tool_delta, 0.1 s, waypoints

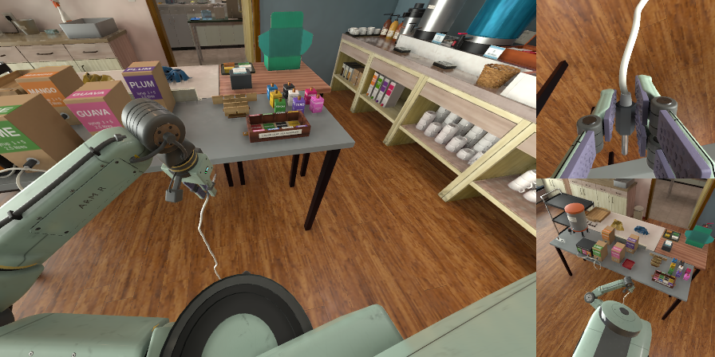R -171 394 317, 5 97 24, -98 0 19, 16. Base. Camera 1222, 0 74 68, 100 0 0

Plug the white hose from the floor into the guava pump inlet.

R492500468500500501484 B500500500
